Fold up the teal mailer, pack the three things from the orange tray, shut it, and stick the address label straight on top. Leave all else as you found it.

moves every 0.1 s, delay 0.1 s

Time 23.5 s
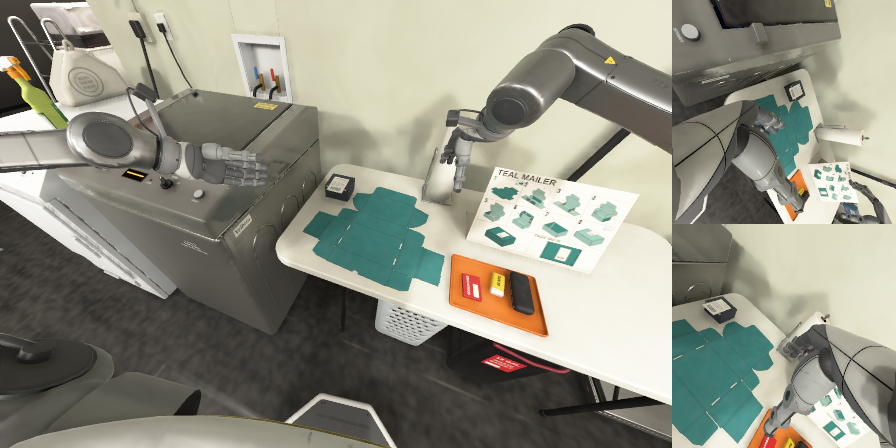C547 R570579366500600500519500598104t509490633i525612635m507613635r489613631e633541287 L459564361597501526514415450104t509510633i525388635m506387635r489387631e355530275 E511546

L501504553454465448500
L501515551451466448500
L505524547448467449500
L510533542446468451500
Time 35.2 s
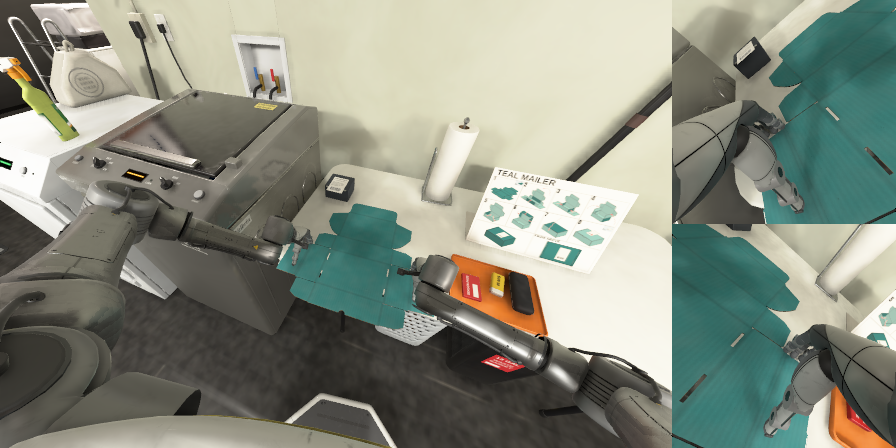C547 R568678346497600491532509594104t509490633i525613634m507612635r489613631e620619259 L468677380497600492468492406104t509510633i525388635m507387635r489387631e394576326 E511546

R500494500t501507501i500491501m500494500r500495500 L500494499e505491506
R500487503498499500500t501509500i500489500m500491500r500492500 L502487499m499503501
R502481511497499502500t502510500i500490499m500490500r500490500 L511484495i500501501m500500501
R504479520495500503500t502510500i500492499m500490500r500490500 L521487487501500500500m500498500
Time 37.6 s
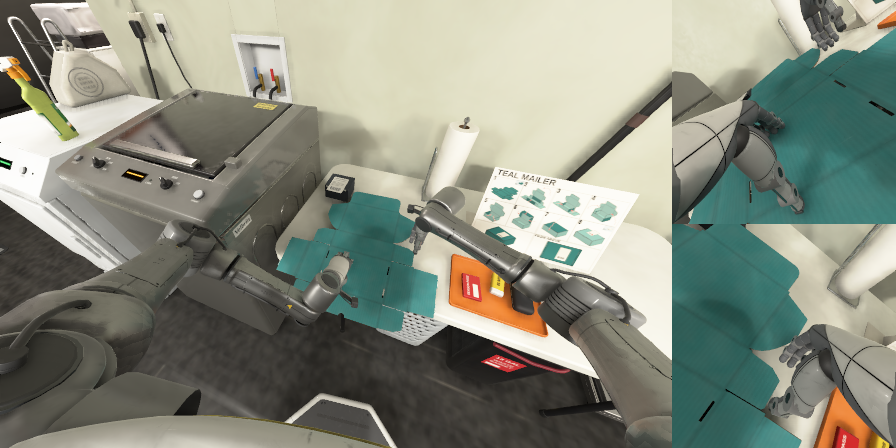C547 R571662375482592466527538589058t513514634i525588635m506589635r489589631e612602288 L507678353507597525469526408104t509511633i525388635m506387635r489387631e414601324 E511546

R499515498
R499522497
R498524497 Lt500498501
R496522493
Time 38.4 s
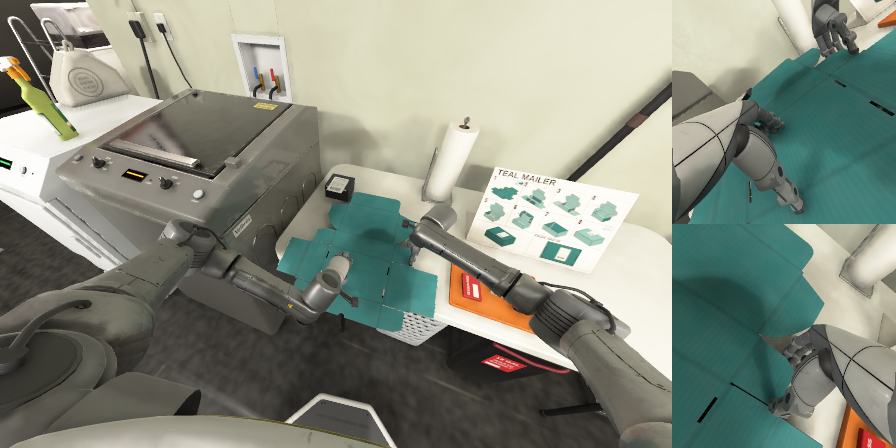C547 R568675370482592467527537589058t513514634i525588635m506589635r489589631e610609283 L507678353506597522469523408104t509510633i525388635m507387635r489387631e415600325 E511546

R501502495501500502500 L500502503484500505500m499500500e507480514
R503502497501500503500 L500503503484500506500m499500500
R503501497501500503500 L500503502486500505500
R500496498501500503500 L499502501491500503500m498501500
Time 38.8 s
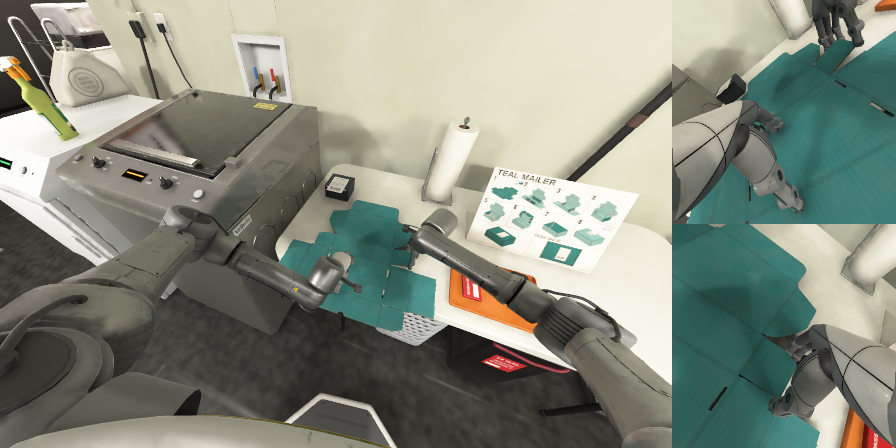C547 R568675368479592468526537589059t513514634i525589635m507587635r489589631e612610281 L507678354499600501468501405104t509510633i525388635m507387634r489387631e418592331 E511546

R496490499502500503500 Lt500501500m499501501
R491484500504500502500i500497500 Lm499502502
R486482500506501501500
R482483500508501500500
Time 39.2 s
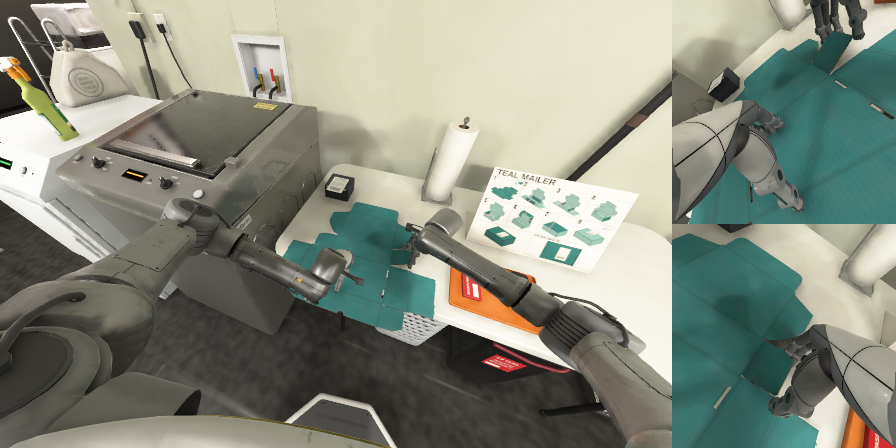C547 R566671368476593472525534591059t513514634i524590635m506589635r489589631e613611279 L507678354498600498468497405104t509510633i525388635m507387634r489387631e418591331 E511546

R479486501509501498500i501496501 Lm499502502
R477490501508501496500e492504502
R476494501507501495500 Lm499502502
R475498501506501494500 Lm499502502
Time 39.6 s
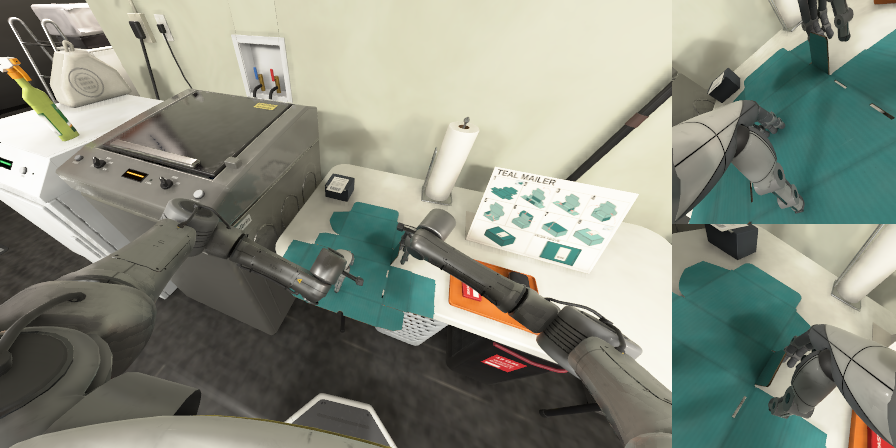C547 R558667370479596484528522594058t513514634i525587636m506589635r489589631e610613279 L507678354498600498468498405104t509510633i525388635m507387635r489387631e418591331 E511546

R475501502505501492500
R475505503504500492500i500500499 Lm499502502
R476508503503500492500 Lm499502502
R479512503502500493500i500501499 L498506499
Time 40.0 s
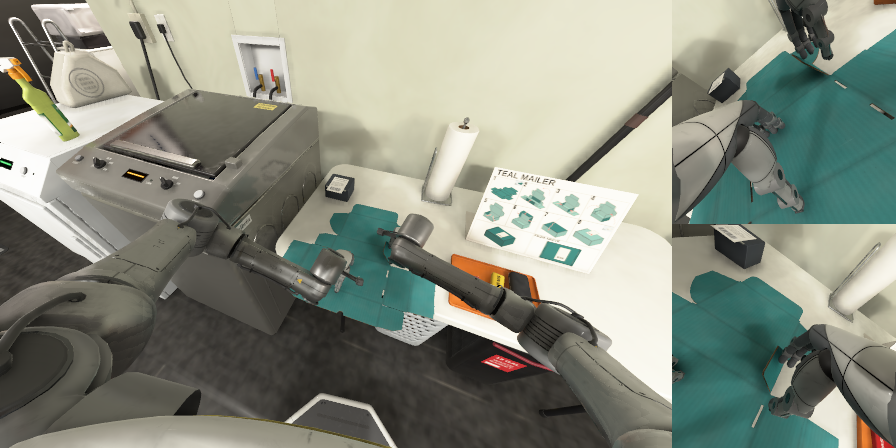C547 R549668371489599491531512594058t513514634i525586636m506589635r489589631e602616283 L507678354498600498468498405104t509510633i525388635m507387635r489387631e418591331 E511546

R482514503502500494500i500502500 Lm499502502
R487515503501500496500
R491513502501500497500
R495508500
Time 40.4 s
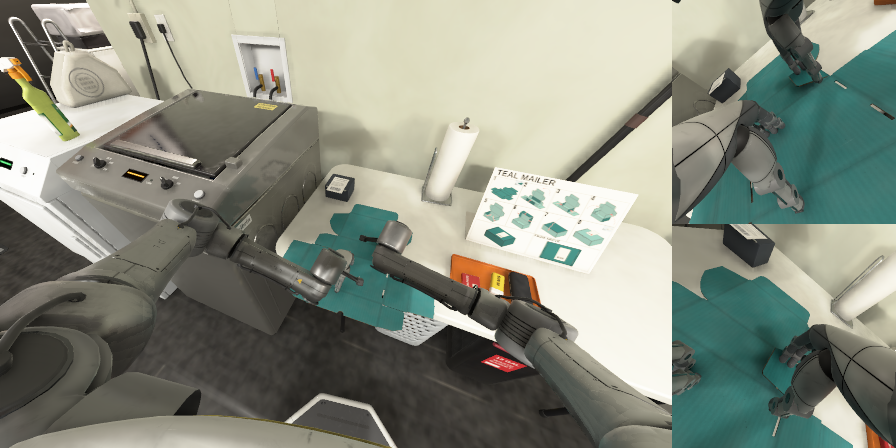C547 R542674373497600493532508594058t513514634i525588635m506589635r489589631e595619285 L508678354499600499468498405104t509510633i525388635m507387636r489387631e418591331 E511546

Ri501501500
hold
hold
Ri500501500
hold
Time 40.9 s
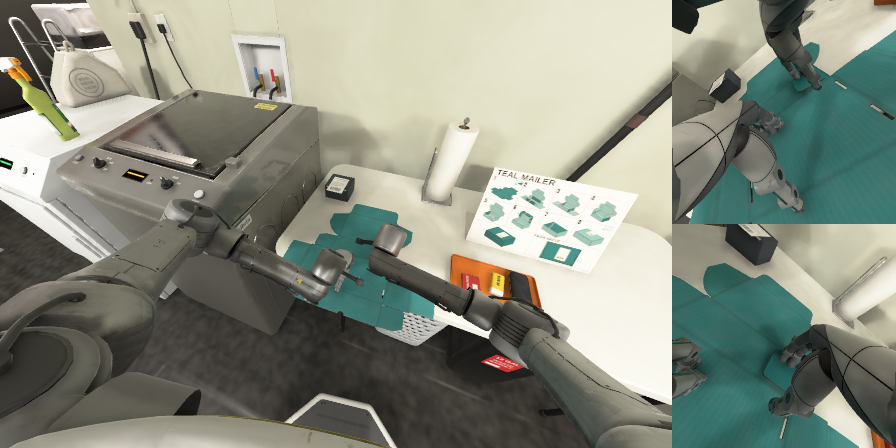C547 R541675372498600493532507595059t513514634i525589635m506589635r489589631e594619285 L508678354499600499468498405104t509510633i525388635m507387636r489387631e418592331 E511546

R500500501
hold
Ri499500500 Lm499502501
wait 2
R505494498500500501500e508496501
R512487496499501503500i500500501
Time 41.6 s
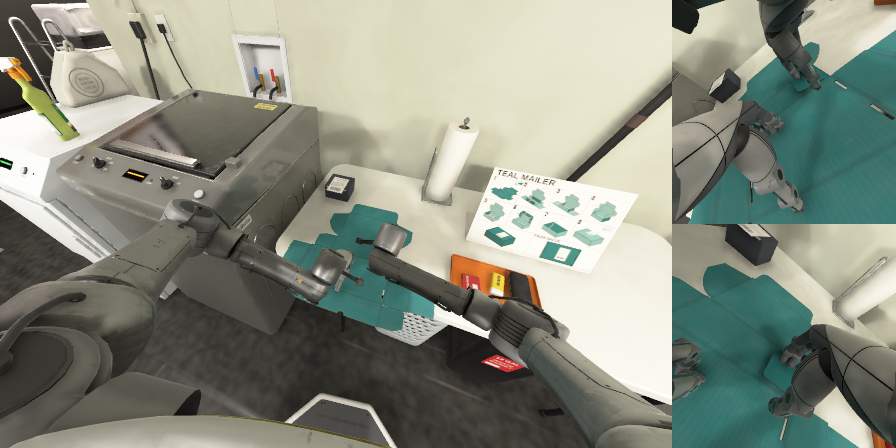C547 R541675373498600493532507595059t513514634i524589635m506589635r489589631e595618285 L508678354499600499468498405104t509510633i525388635m507387635r489387631e418592331 E511546

R522482494498501506500
R528480493497501509500
R529480493497500510500
R525478495497499509500i500500499
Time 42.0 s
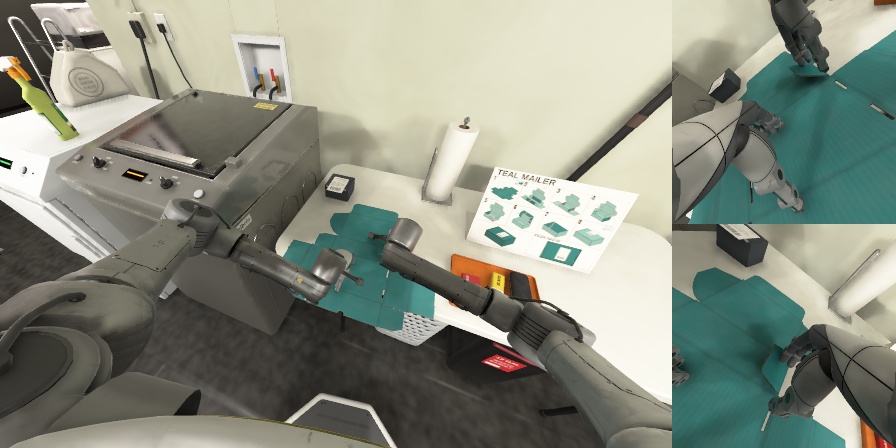C547 R550667370488599491532513594059t513514634i524589636m506589635r489589631e606615280 L507677354499600499468498405104t509510633i525388635m507387635r489387631e418591331 E511546

R513473497498497505500
R500469499500495501500e511484506 L497505498
R491475498502490498500 L497499498
R487486497504485496500 L496491497498500500500
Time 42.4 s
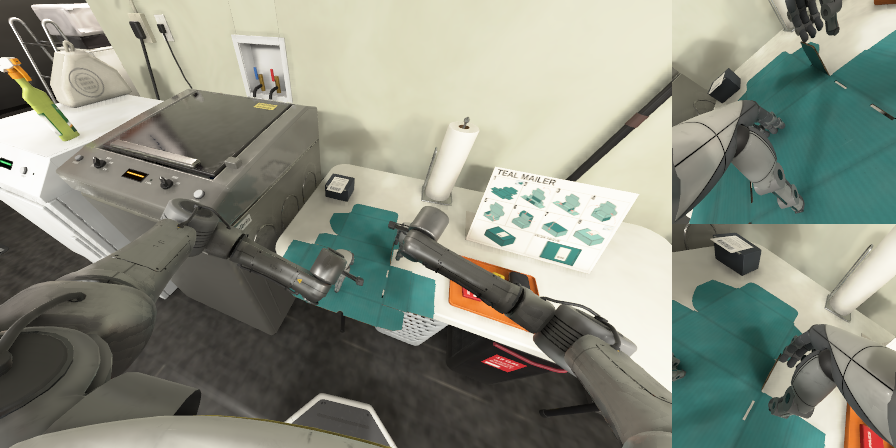C547 R554658369482598489527516595059t513514634i524589635m506589635r489589631e611612280 L507678354498600498468498405104t509510633i525388635m506387635r489387631e418591331 E511546

R486495496505482495500 L493485492504500498500
R487498495505482495500 L490481486511500496500m500500499e484501494
R488500494505482496500 L487485480515500495500m501499499
R487501494505482496500 L486489479517500494500m501498499
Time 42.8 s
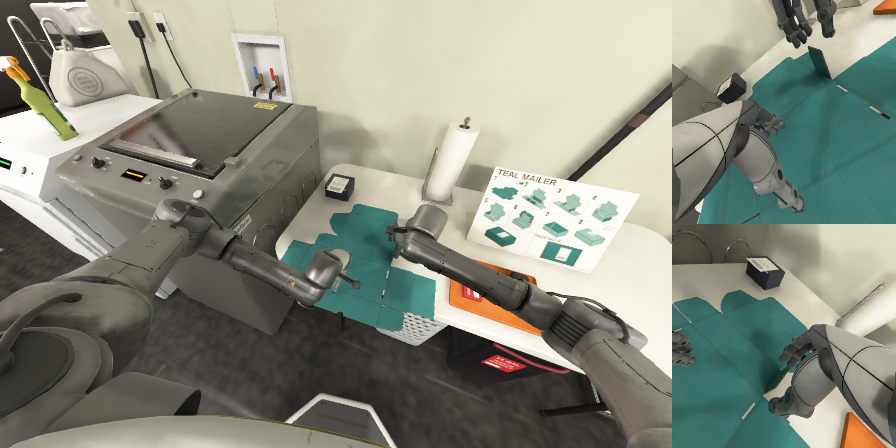C547 R549655367492599492502508600059t513514634i524589635m506589635r489589631e614608280 L504672350502600508468508406104t509510633i525388635m506389636r489387631e411592328 E511546

R487502495505482496500 L486492478518500494500
R488502495505482496500 L486492479518500494500
R488503495505482496500 L486493478518500494500e487518483
R488502495505482496500 L486493478518501493500e488516483
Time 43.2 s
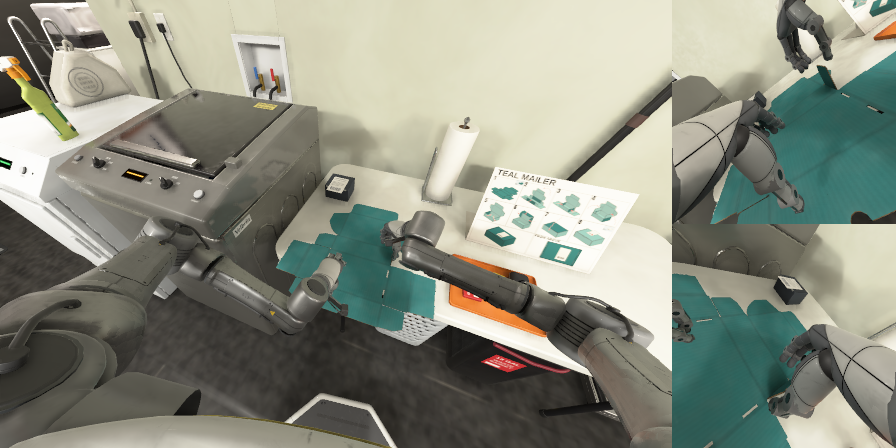C547 R544656366500600499476501597059t513514634i524589635m506589635r489589631e615607280 L499668343510594532470533411104t509510633i525388635m507387635r489387631e404600320 E511546

R488502494505481496500 L486494479518501493500e489516483
R488501494505482496500 L486494479518500494500e491517483
R488502494505482496500 L486493479518500494500e493517483
R489502495505482496500 L486493479518500494500e495516484
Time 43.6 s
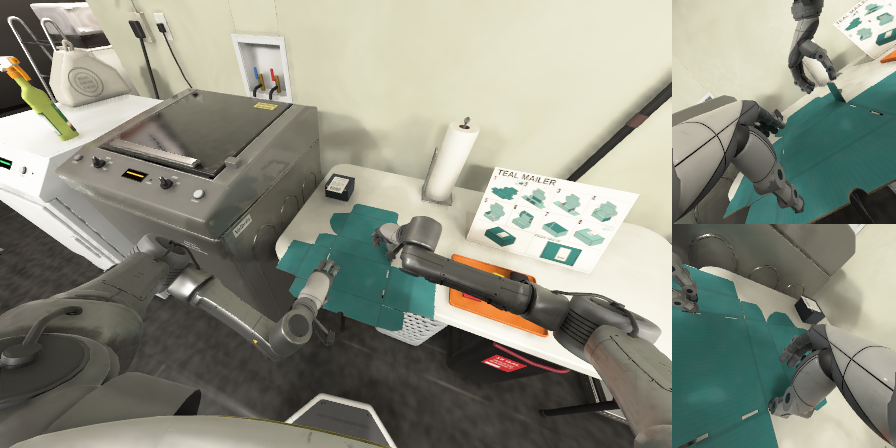C547 R539656364506600507451497587059t513514634i524589635m506589635r489589631e617604282 L493664335518582554473557423104t509510633i525388635m507387635r489387631e400607313 E511546

R489502495505482496500 L486495480519500494500e496515485
R489502495505482496500 L487497480518501493500
R489502494505482496500 L488503482517501493500e497519479
R489503494505482496500 L490511486516500494500e497523475
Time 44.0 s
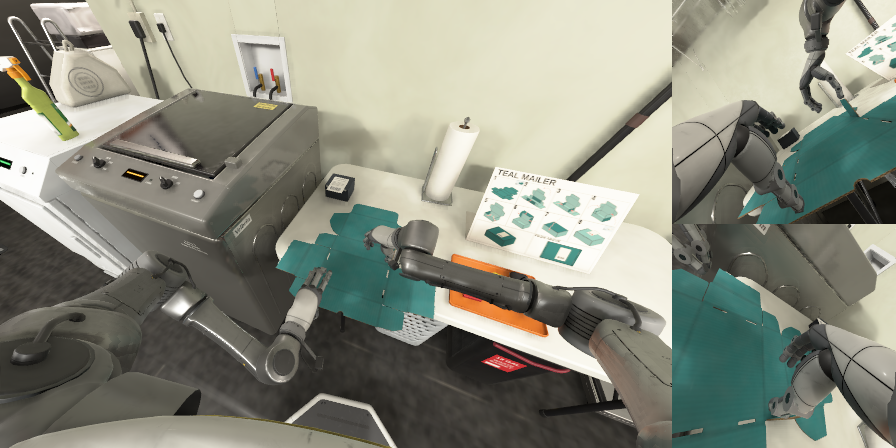C547 R535658363509598516430495571059t513514634i524589635m506589635r489589631e618601284 L488662328525564573479577440104t509510633i525388635m507387635r489387631e398613306 E511546

R488504494505482496500 L495523493511500497500
R489506495505482496500 L499531501
R490513495504483497500 L505523512
R492521496503486497500e495497506 L507510519500500500500
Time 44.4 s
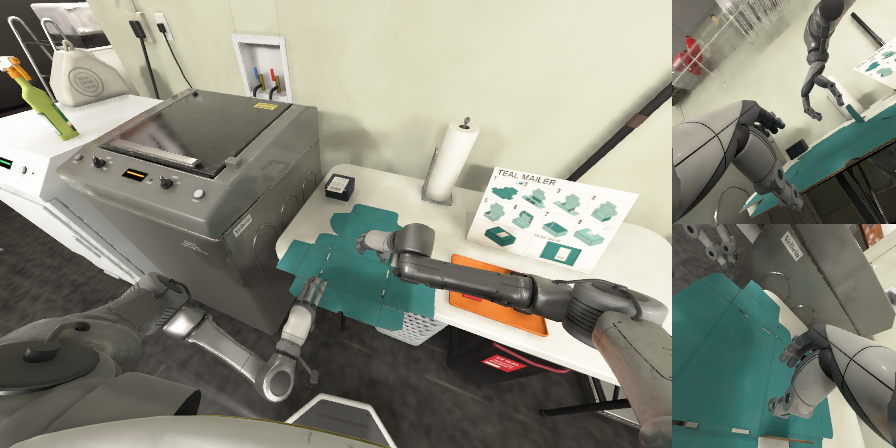C547 R530660362510596527414495550059t513514634i524589635m506589635r489589631e618598286 L486672328528553580482585450104t509510633i525388635m507387635r489387631e401620300 E511546

R495532496502491498500e491508502 L508500519
R498538498e489517497 L506497515
R500534498 L503497508
R500523499
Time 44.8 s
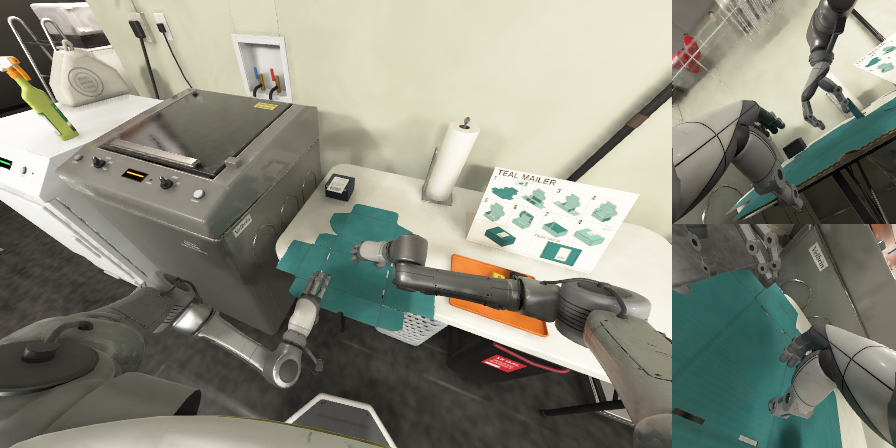C547 R528674361509595529408497540059t513514634i524589635m506589635r489589631e614603286 L489672335528553580482585450104t509510633i525388635m507387635r489387631e403619303 E511546

R500515499
R500511498
R501509498500500500500i501501501
hold
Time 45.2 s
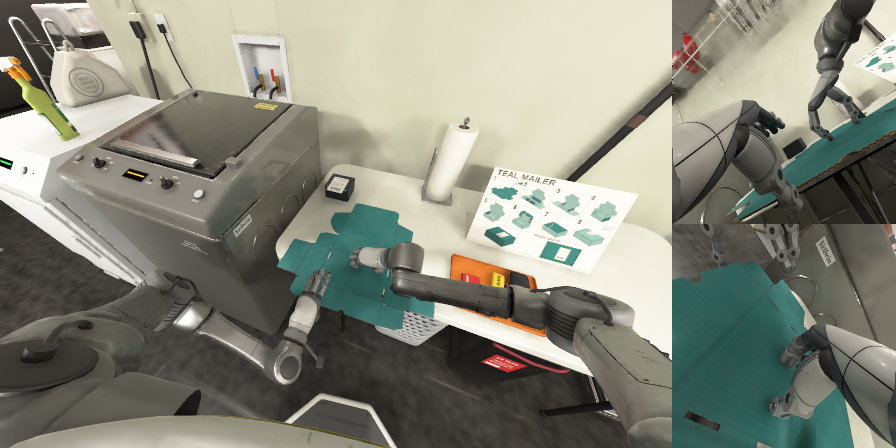C546 R528678362509595531408496540059t512513634i524587635m506589635r489589631e613605286 L489672336528553580482585450104t509510633i525388635m507387635r489387631e403619304 E511546

hold
Ri502502501
L500499501
L500493503499500500500
Ri503503500 L500486505498500501500
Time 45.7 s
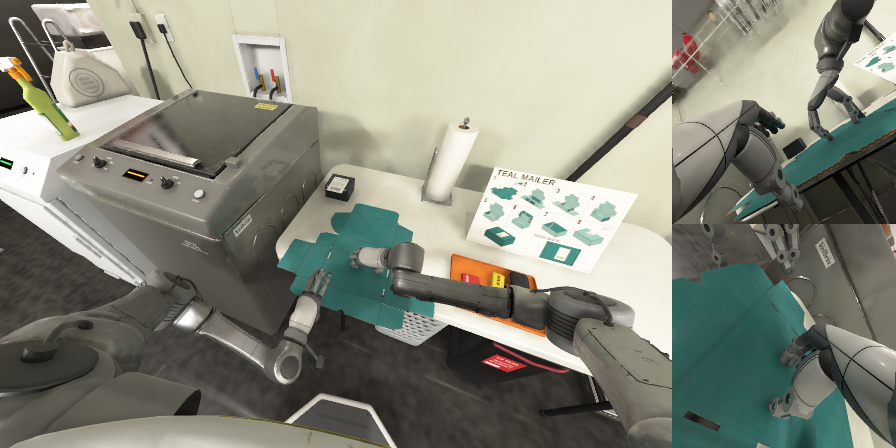C546 R528678362508595531408495540059t512513634i524587635m506589635r489589631e613605286 L489672336528553580482585450104t509510633i525388635m507387635r489387631e402619304 E511546

L501479507496500501500e493484512
Ri503504500 L503476510495501502500
L504476513495501502500t501495502
Ri503503501 L505477516494500502500
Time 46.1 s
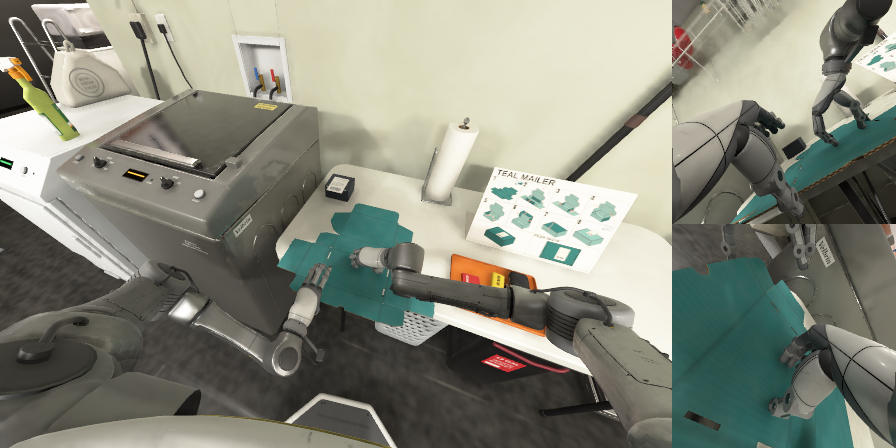C547 R528678362508595531409495540059t513513634i524588635m506589635r489589631e613605285 L490664339527558577480581445104t508516631i525388635m507387635r489387631e399612309 E511546

L507479519493500503500t501491503
Rt500500501i504503501 L508483522492500503500t501489504e499479516
R501510498i504504501 L509487524492500503500t502489504e502480517
L509491526492500503500t502489503e503481516
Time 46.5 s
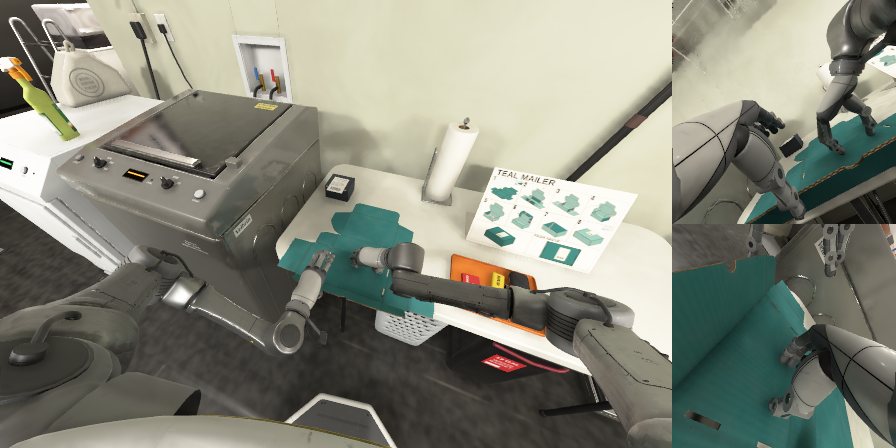C546 R528678362508595531409495540058t513514634i524588636m506589635r489589631e612606285 L492657346524568570477574436104t508514632i525388635m507387635r489387631e398604315 E511546

L510496527491500504500t501490503e504483515
L510499528490500504500t501491503e505483515
Ri504505500 L510502527489500504500e506485514
L509506526489500504500e507486513
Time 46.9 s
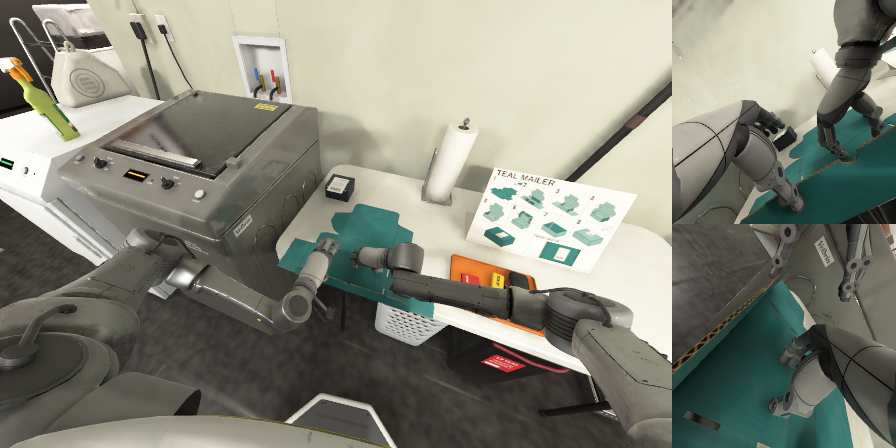C546 R528678362508595531409495541058t512513634i524587636m506589635r489589631e612606286 L496656355521577561474564428104t509510633i525388635m507387635r489387631e400599319 E511546

L508508524489500504500e509487513
L508510522489500503500e510488512
L507511518490500503500t501496501
Rt500500499 L505511514492500503500t500497501
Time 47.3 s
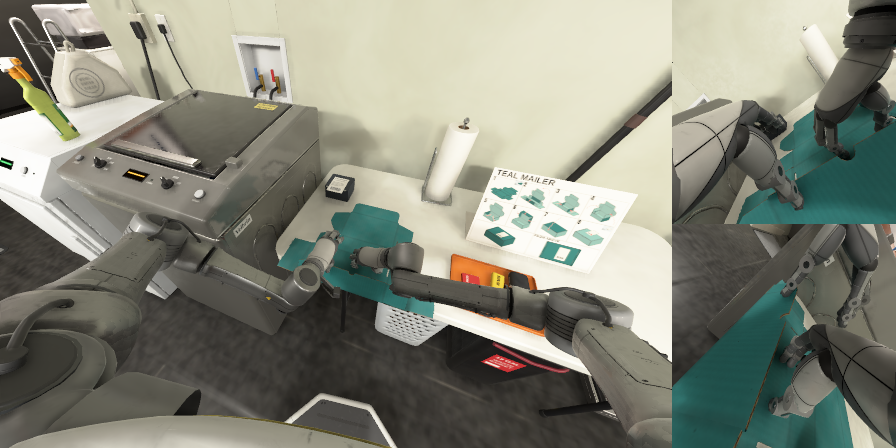C546 R528678362509595531409495541059t512514634i525588635m506589635r489589631e612606286 L499660365516588545471548417103t509507634i525388635m507387635r489387631e404593325 E511546

Ri504505500 L503511511493500503500
L503511509493500503500t500498500
L503512509493500502500t500499500
Ri504505501 L503513509494500502500t500499500
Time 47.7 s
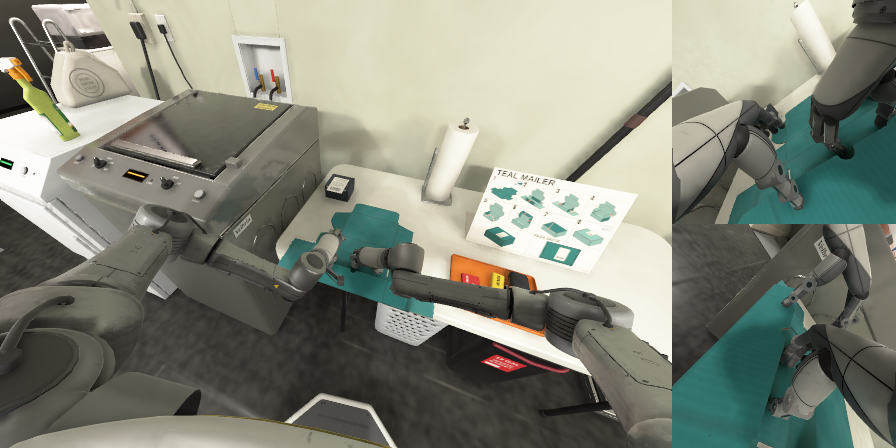C546 R528678362508595531409495540059t513514633i525588635m506589635r489589631e612606285 L500665369511593534469536412104t509508634i525388635m507387635r489387631e407590328 E511546

L503515509494500502500
Rt500499501 L502517509494500502500e511500505
L502519509495500502500e510499505
L502520509496500501500t501492502
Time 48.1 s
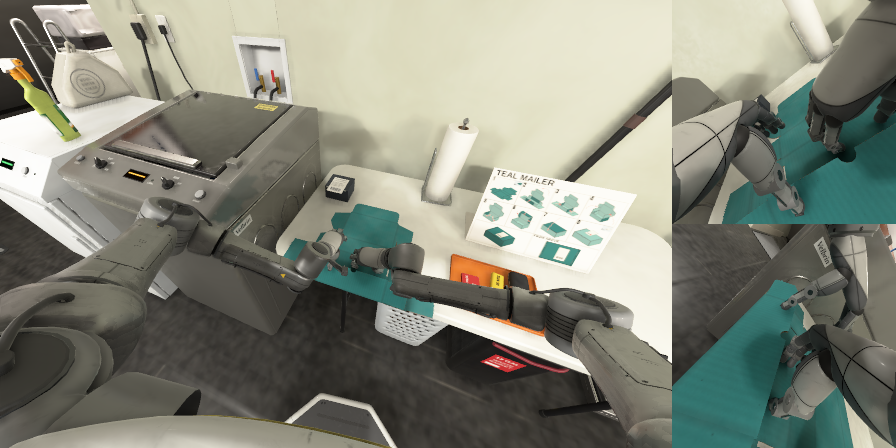C546 R528678362508595531409494540059t513514634i525589635m506589635r489589631e612606286 L502668373507597523467524409104t508514631i525388635m507387635r489387631e411586332 E511546

L501520507498500500500t501489503
L500518505500500500500t502486504
L499516504502500499500t502484504
Lt502485504
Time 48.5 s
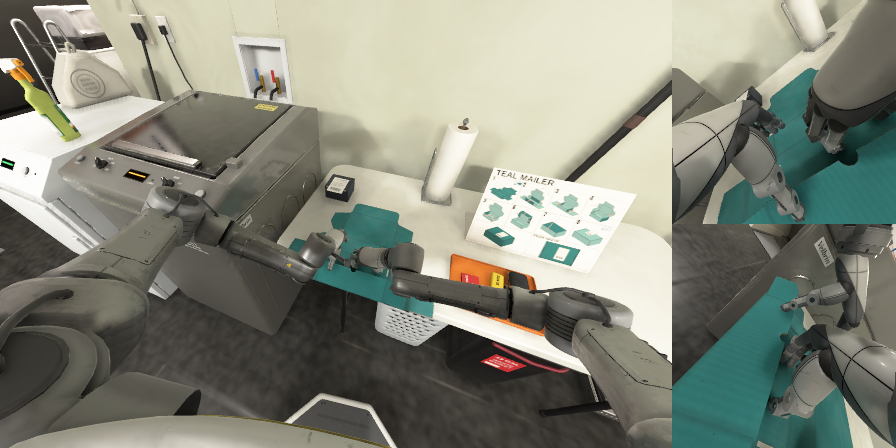C546 R528678363508595531409495540059t513514634i525589636m506589635r489589631e612606286 L503670375503599514466514407104t508518630i525388635m507387635r489387631e414584335 E511546

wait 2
Rt500498500i503504500 Lt502486504
L498513502507499497500
L497508498510499496500
Rt500498501 L495501493514500494500t502486504
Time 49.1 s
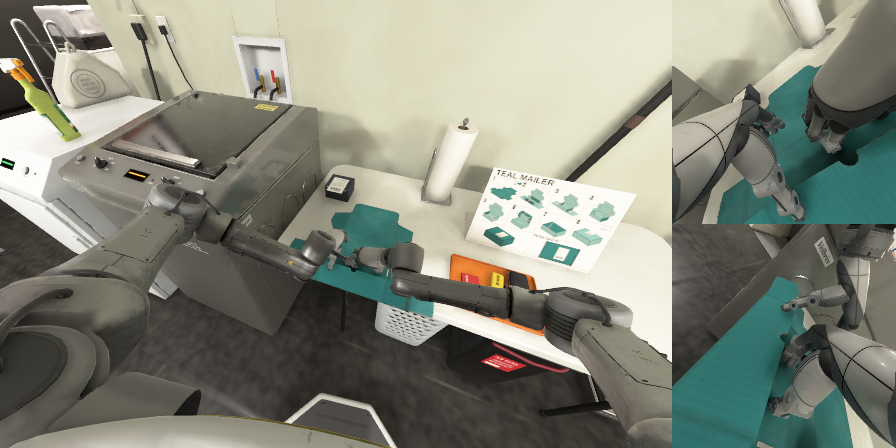C546 R528678363508595531409495540059t513514634i525588635m506589635r489589631e612606287 L502670374503599513466514407104t508517630i525388635m507387635r489387631e413584334 E511546

L494493488519500492500t502488503
L492485483521500491500e480523481
L492480479522500491500t501494502e481520482
Ri503505501 L492479477521500492500t500497501e483518483
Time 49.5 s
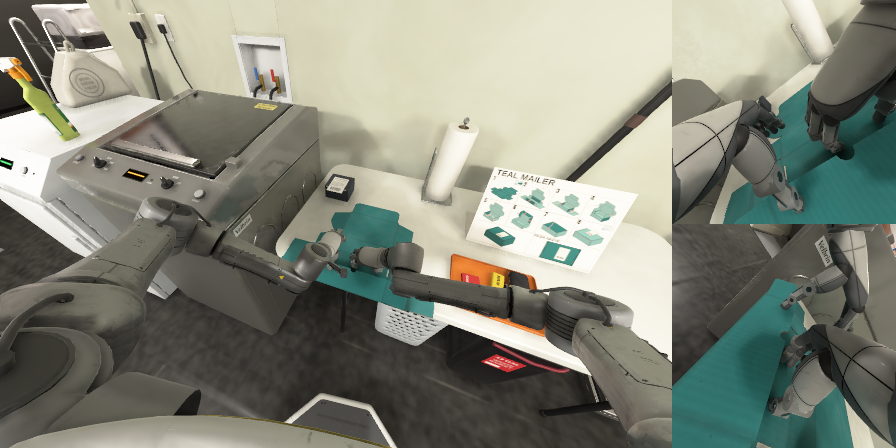C547 R528678362509595530409495541059t512513634i525588635m506589635r489589631e612606286 L500664369511593534469536412104t509509633i525388635m507387635r489387631e405591327 E511546

L491482474519500493500t500497501e485518483
L490486471518500493500e487519482
Rt500498500 L489492467516500494500e489520482
L488497466515500494500t500498500e492520482
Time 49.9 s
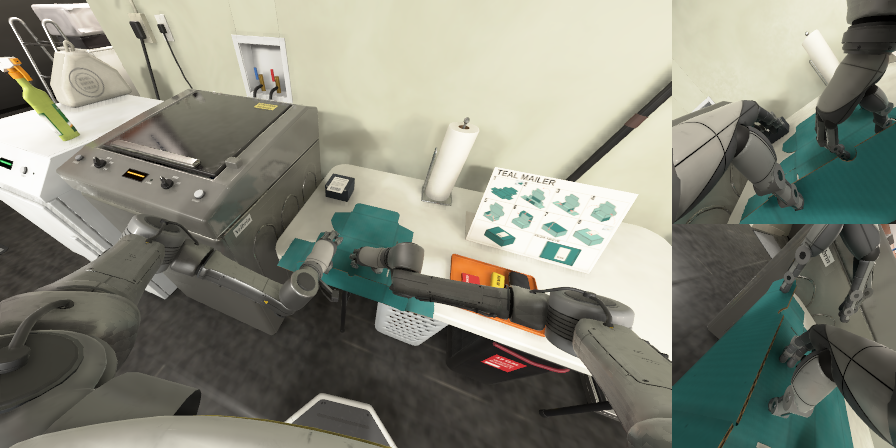C547 R528678362508595531409495540059t512514635i525588636m506589635r489589631e612606285 L497656359519580556473560424103t509507633i525388635m507387635r489387631e400598320 E511546

L490500471512500495500
L493501478509501497500t500503500
L497501488t499504500
Rt500498499i503506500 L499501495501500499500
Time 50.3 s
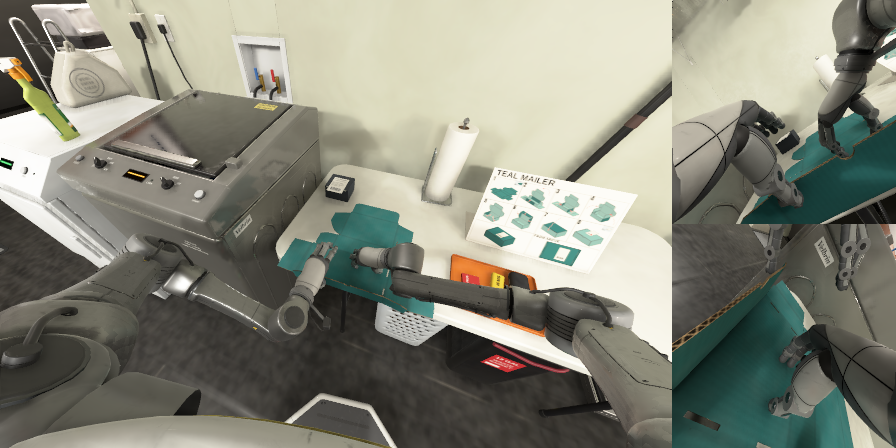C546 R528678362508595531409495540059t512513634i525588636m506589635r489589631e612606285 L493656349524570568476572435104t509508633i525388635m507387635r489387631e398603315 E511546

Lt500501500
hold
L499500499t501497501i500503501m500502500r500502500
L494500494t501493501i500506501m500505500r500505500
